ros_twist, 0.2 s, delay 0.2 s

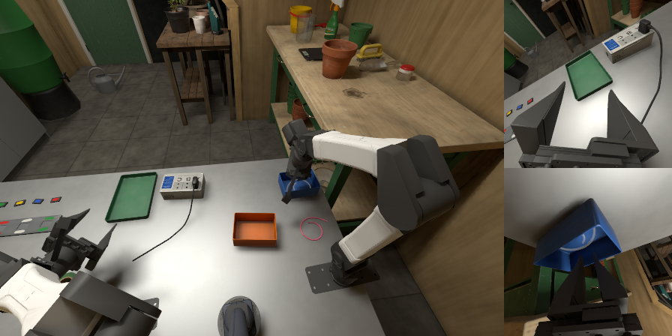R 372 -256 61, 48 -20 -86, 44 90 4, 19. L 274 332 133, 88 -22 -41, -43 -73 -53, 75. Camera -82 -15 645, 67 -13 -73, -18 -98 0

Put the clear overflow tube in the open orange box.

right_twist: {linear: {x: 0.015, y: -0.003, z: -0.077}, angular: {x: -0.05, y: 0.00, z: 0.04}}
right_gripper: {position: 0.019}
left_twist: {linear: {x: 0.000, y: 0.000, z: 0.000}, angular: {x: 0.00, y: 0.00, z: 0.00}}
left_gripper: {position: 0.075}
